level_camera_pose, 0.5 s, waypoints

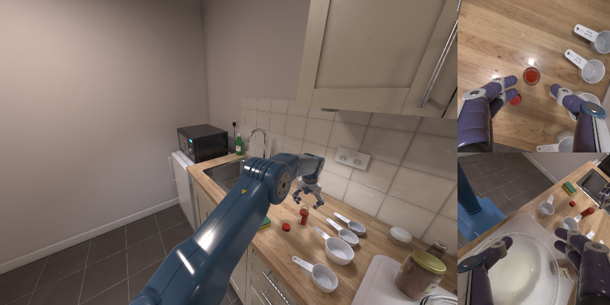R 496 430 145, -60 70 39, 20 -34 92, 68, tips 0 -43 145, 12 42 147, -12 42 147. L 357 497 568, 18 97 18, 77 -2 -64, 53, tips 0 36 145, 12 -34 146, -12 -34 146. Camera 635, -1 38 92, 100 2 0
R624607286440570539520466592068t500500500i500500500m500500500 L589624392518597518577498436053t500500500i500500500m500500500

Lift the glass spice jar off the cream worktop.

R624607287439568540522466591069 L590624393518597518577498436056t500501500i500499500m500499500
